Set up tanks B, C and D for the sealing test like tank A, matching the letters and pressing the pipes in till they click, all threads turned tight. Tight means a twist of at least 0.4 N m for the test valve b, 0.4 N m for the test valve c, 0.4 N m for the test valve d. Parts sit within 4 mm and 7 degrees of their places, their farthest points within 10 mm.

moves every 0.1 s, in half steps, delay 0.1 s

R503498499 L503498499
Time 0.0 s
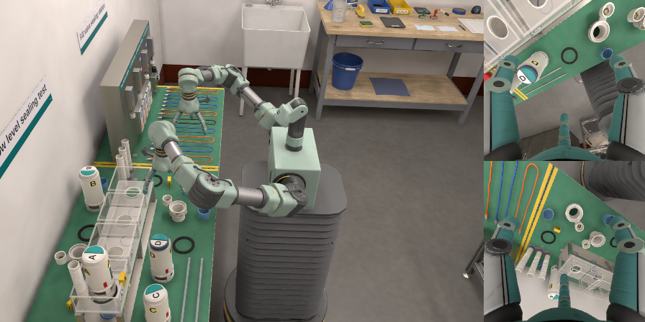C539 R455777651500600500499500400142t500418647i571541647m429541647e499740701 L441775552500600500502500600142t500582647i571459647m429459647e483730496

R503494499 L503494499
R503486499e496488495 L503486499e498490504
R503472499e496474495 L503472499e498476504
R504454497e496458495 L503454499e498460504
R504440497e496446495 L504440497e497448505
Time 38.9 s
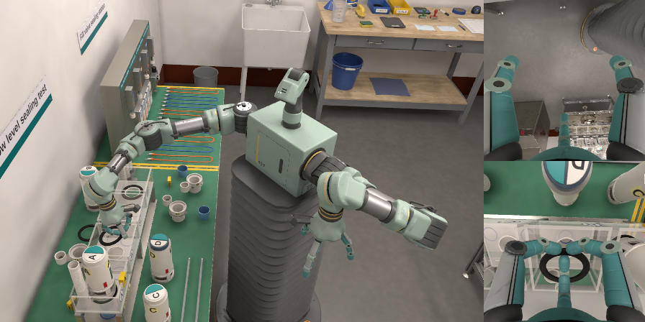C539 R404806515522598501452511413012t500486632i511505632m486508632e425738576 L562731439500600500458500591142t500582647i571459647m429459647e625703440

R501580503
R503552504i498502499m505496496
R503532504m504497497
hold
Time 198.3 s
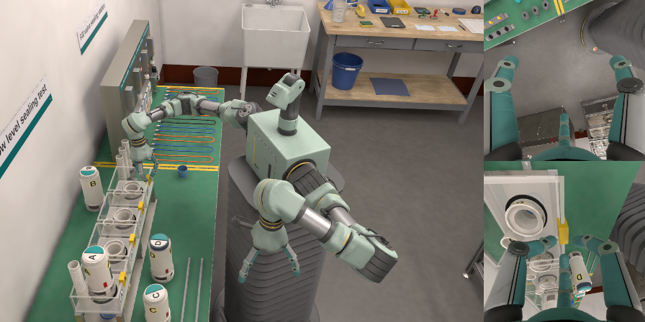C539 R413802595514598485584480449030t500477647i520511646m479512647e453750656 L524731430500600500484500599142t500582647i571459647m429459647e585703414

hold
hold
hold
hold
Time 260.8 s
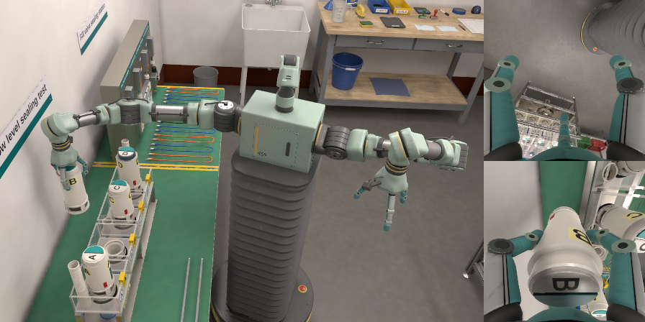C539 R352774555500600500590500456074t500457646i538523646m460525646e404727601 L616731484500600500419500558142t500582647i571459647m429459647e672703516

B520516463
R505496496500502500500 B529523447
B534527438
R506494489 B535528437
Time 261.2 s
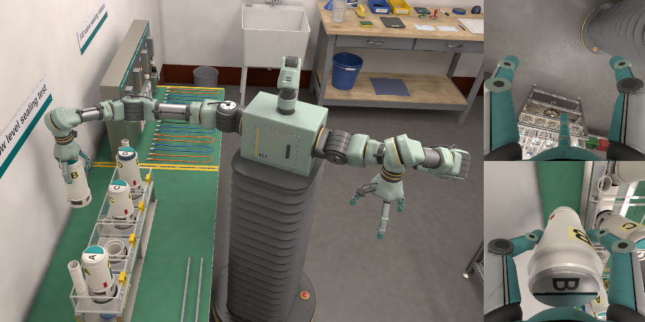C539 R352774566500600500585500448074t500457646i538523646m460525646e408727606 L609730472500600499424501565142t500582647i571459647m429459647e667703497

B532525444
B524519457
B513510476
hold
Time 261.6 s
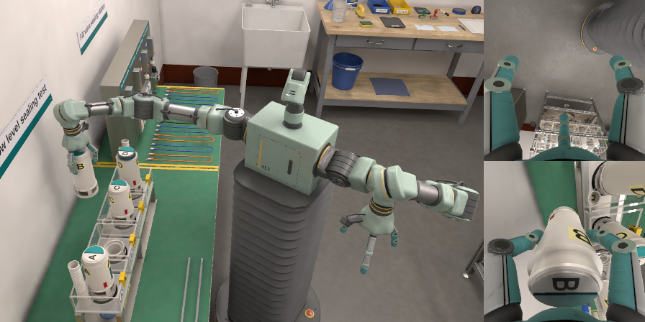C539 R356773578500600501575500434074t500457646i538523646m460525646e417727613 L594732444500600501436499577142t500582647i571459647m429459647e655703463

hold
hold
hold
hold
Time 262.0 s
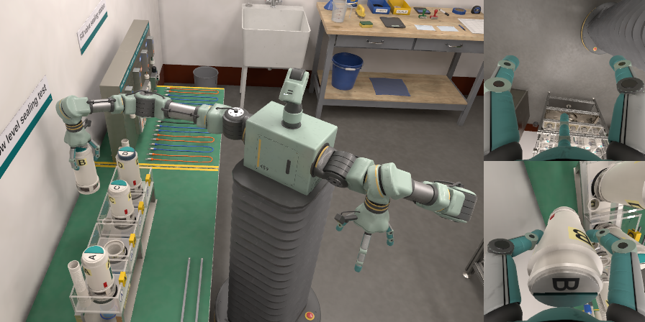C539 R356773584500600499574499433074t500457646i538523646m460525646e418727615 L592730447500600499437501577142t500582647i571459647m429459647e654703461

hold
hold
hold
hold
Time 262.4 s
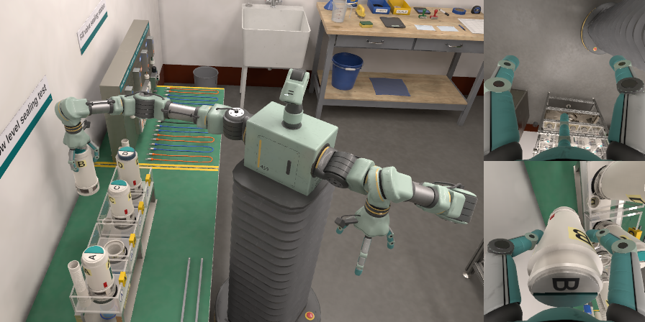C539 R356774580500600500575500433074t500457646i538523646m460525646e417727613 L592731444500600500437500577142t500582647i571459647m429459647e654703461

hold
hold
hold
Ri449471468m550467468
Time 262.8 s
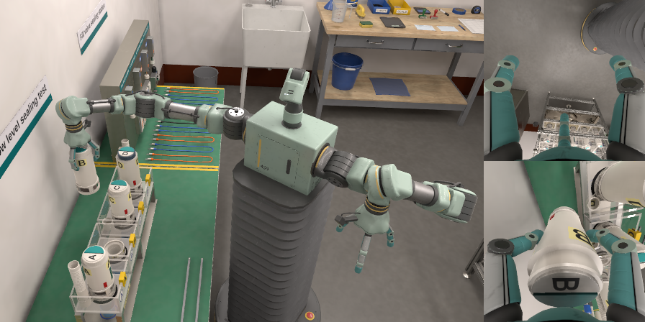C539 R356773582500600500574500433074t500457646i538523646m460525646e417727613 L592731446500600500437500577142t500582647i571459647m429459647e654703461

hold
R503494490500506500500
R500490473500516500500
R499488450500528500500
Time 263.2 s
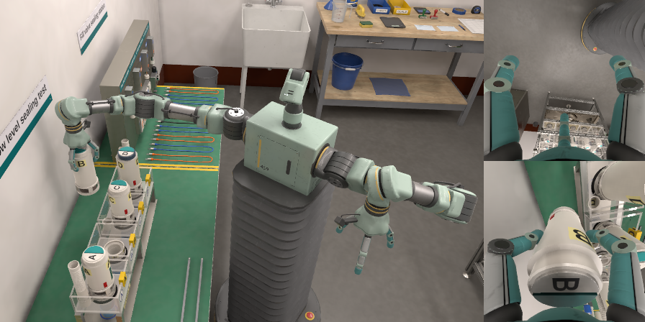C539 R356774581500600500574500433074t500457646i537523646m459524646e417727613 L592731445500600500437500577142t500582647i571459647m429459647e654703461

R499486428500538500500
R501486411500546500500
R506484406499550502500
R510484406499552502500
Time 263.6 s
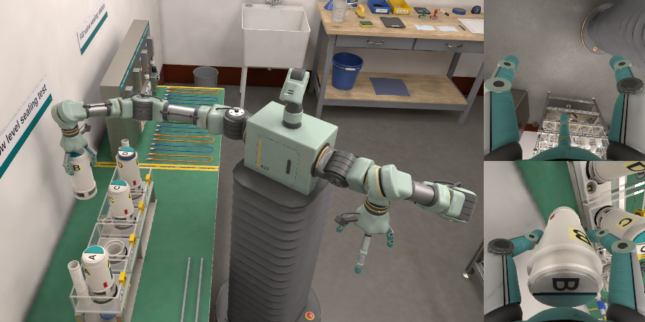C539 R355772572501600500562499421074t500457646i537523646m459524646e416726606 L592731445500600500437500577142t500582647i571459647m429459647e654703461

R515484411499552502500
R520484414500552500500
R523482417500554500500
R526484419500554500500
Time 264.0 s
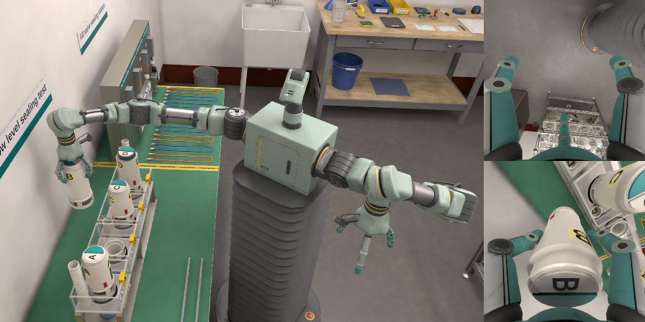C539 R356771558500600500538500407074t500457646i537523646m459524646e414725597 L592731445500600500437500577142t500582647i571459647m429459647e654703461

R530484421500554500500
R536484422500552500500t500541484i450471468m551469469
R541484425500552500500
R546486429500552500500
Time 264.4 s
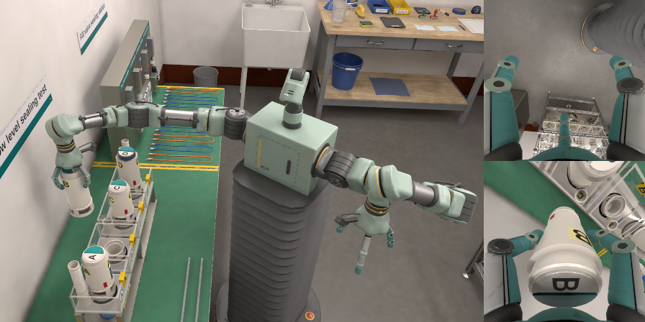C539 R360769545500600500510500401074t500457646i537523646m459524646e414723590 L592731445500600500437500577142t500582647i571459647m429459647e654703461

R549488431499552502500
R555490434500554500500
R557492437500554500500
R563492438498554499500
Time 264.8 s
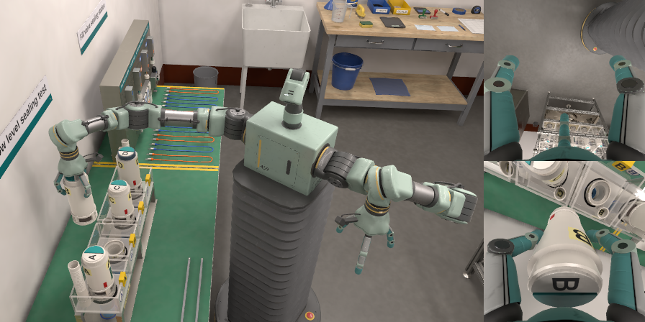C539 R367768534500600500483500401074t500457646i537523646m460524646e414721586 L592731445500600500437500577142t500582647i571459647m429459647e654703461

R566496442500552500500
R571498445500552500500
R575500446500552500500
R579504448498554499500
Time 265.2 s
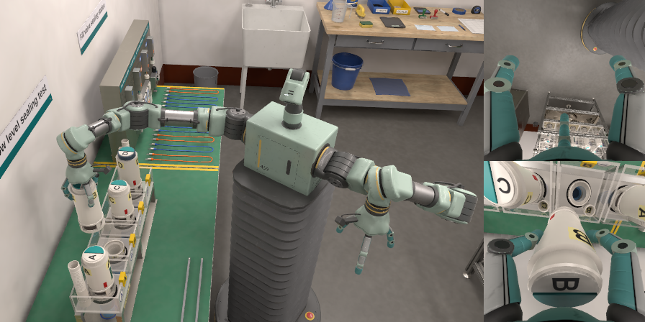C539 R377768525500600500456500410074t500457646i537523646m460524646e414719584 L592731445500600500437500577142t500582647i571459647m429459647e654703461

R582508450498554499500
R578524457498548499500
R567546467500538500500
R546560481500526500500
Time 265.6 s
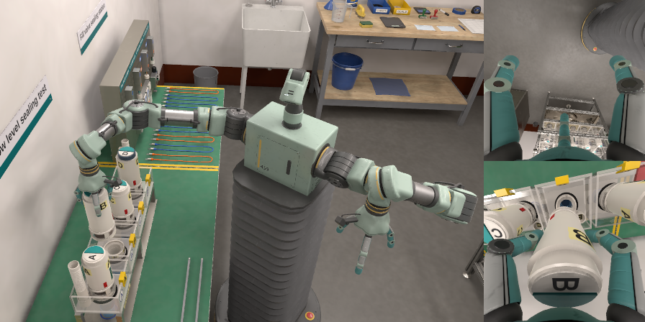C539 R389769517500600500433500426074t500457646i537523646m460524646e415718583 L592731445500600500437500577142t500582647i571459647m429459647e654703461

R527562491
R512550499
R505534503
R503518504
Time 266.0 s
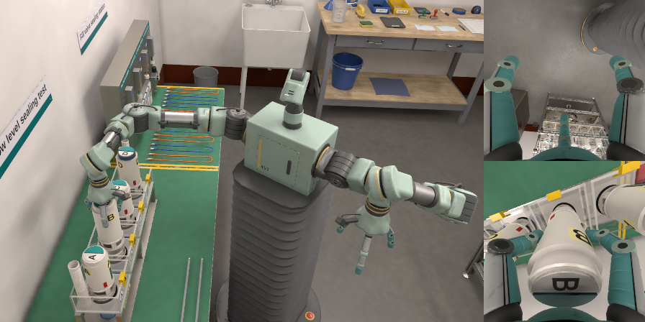C539 R394779514500600500425500434074t500457646i537523646m460524646e414721582 L592731445500600500437500577142t500582647i571459647m429459647e654703461

hold
hold
hold
hold
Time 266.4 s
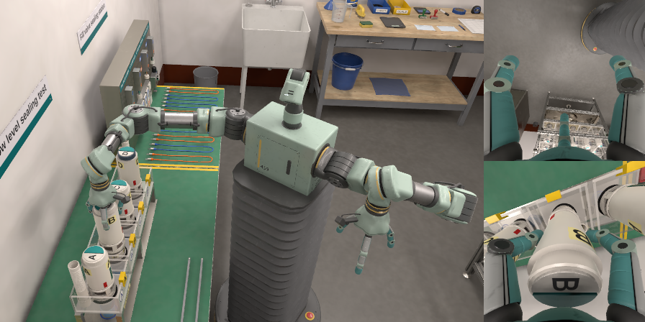C539 R395781514500600500425500434074t500457646i537523646m460524646e414723582 L592731445500600500437500577142t500582647i571459647m429459647e654703461

R502496501500502500500
hold
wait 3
Ri451470468
R501496503
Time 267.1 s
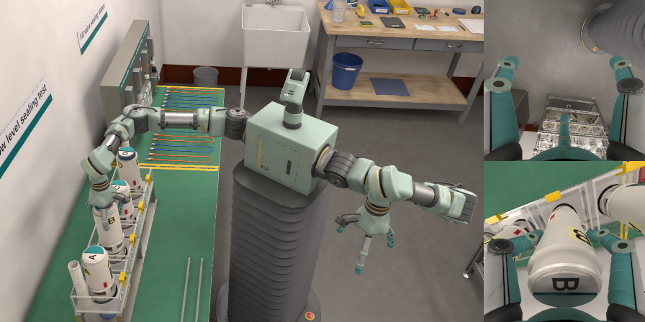C539 R395781514500600500424500434074t500457646i537523646m460524646e414723582 L592731445500600500437500577142t500582647i571459647m429459647e654703461

R500496504
hold
Rm551469468
hold
hold
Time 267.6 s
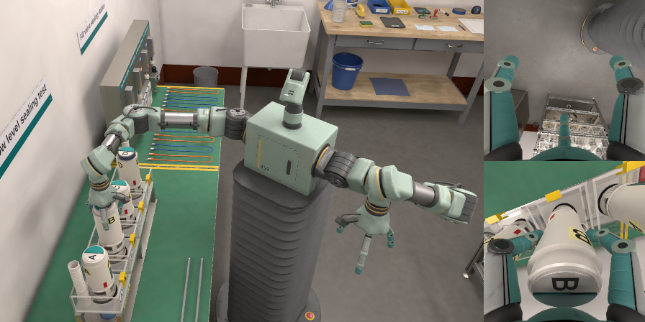C539 R394781514500600500424500434074t500456646i538523646m460524646e414723582 L592731445500600500437500577142t500582647i571459647m429459647e654703461

R503506504
R503514504
R503520504
R503522504
R503522504
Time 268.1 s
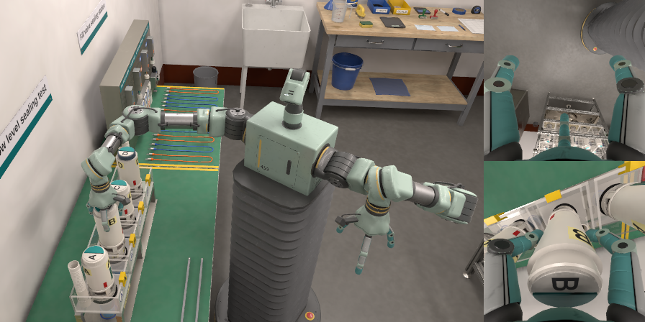C539 R394784515500600500424500435074t500456646i538523646m460524646e414724583 L592731445500600500437500577142t500582647i571459647m429459647e654703461

R503522504
R501522503
R502520501
R502512501500514500500
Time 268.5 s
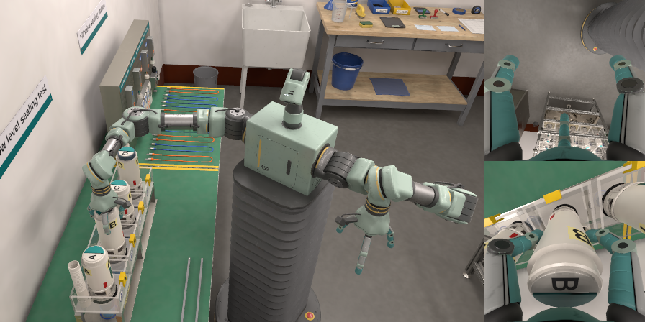C539 R394788515500600500425500434074t500456646i538523646m460524646e414726583 L592731445500600500437500577142t500582647i571459647m429459647e654703461

R502506501500530500500
R501504503500544500500e502490496
R501504503500550500500
R501504503500552500500
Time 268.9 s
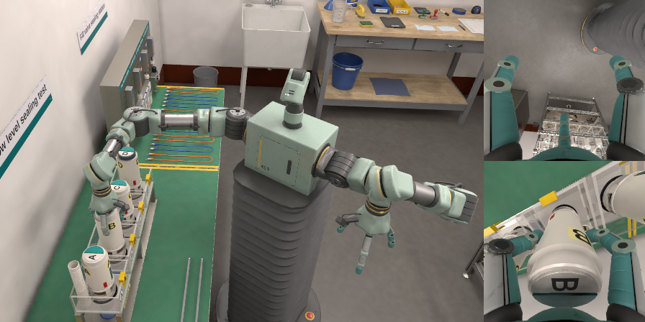C539 R395788514500600500416500446074t500456646i538523646m460524646e414726583 L593731445500600500437500577142t500582647i571459647m429459647e654703461

R501504503500554500500
R501504503500554500500
R501504503500554500500
R501504503500554500500
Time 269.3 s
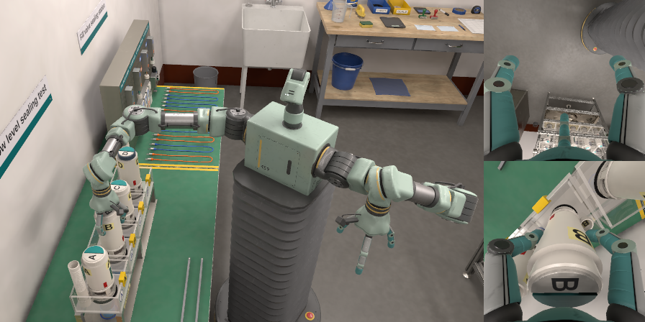C539 R394788514500600500404500471074t500456646i538522646m460524646e414724582 L593731445500600500437500577142t500582647i571459647m429459647e654703461

R501504503500554500500
R501504503500554500500
R501504503500554500500i450472468m551468467
R501502503500554500500
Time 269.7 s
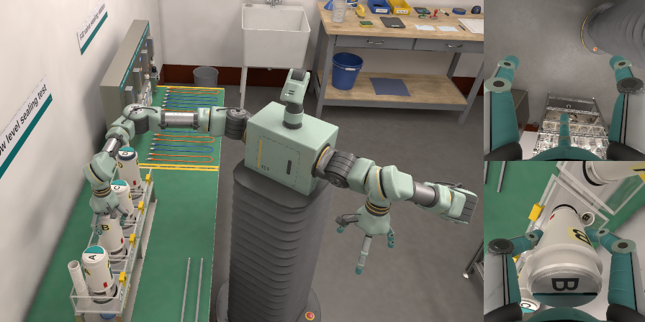C539 R394789514500600500400500498074t500456646i538523646m460524646e414723582 L593731445500600500437500577142t500582647i571459647m429459647e654703461

R501502503500554500500
R501502503500554500500
R501502503500554500500
R501502503500554500500
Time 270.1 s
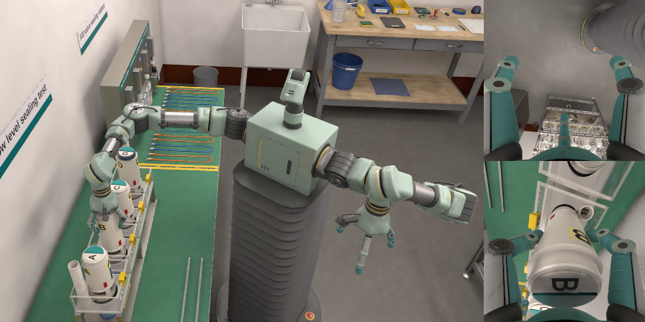C539 R394789514500600500403500526074t500456646i538523646m460524646e414722582 L592731445500600500437500577142t500582647i571459647m429459647e654703461

R501502503500554500500
R501502503500554500500
R501502503500556500500
R501502503500556500500
